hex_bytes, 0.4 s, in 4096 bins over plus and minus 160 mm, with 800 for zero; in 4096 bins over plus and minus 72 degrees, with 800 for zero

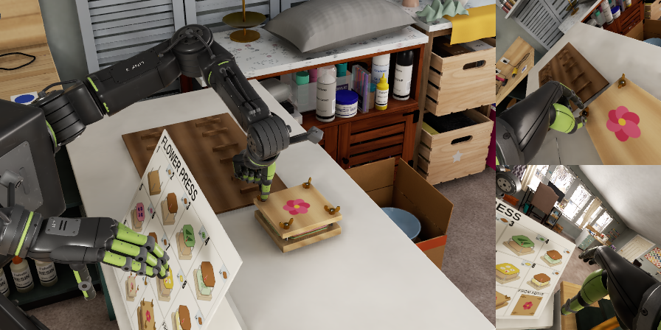R -192 604 666, 42 91 3, 90 -42 7, 96, tips 15 -12 123, 21 106 124, 4 107 125, -13 107 122, -28 105 102. L 2 794 1135, 0 100 0, 28 0 -96, 5, tips 16 -33 124, 21 -61 125, 6 -44 74, -10 -40 66, -21 -39 59. Base. Camera 870, -2 54 84, 100 4 0

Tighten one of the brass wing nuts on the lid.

7FD7FC7FE8008008000008008008008008008008008008008008008008008008008057EF81B7FF7F9C22F37800800800800800800800800800800800800800800800800800800
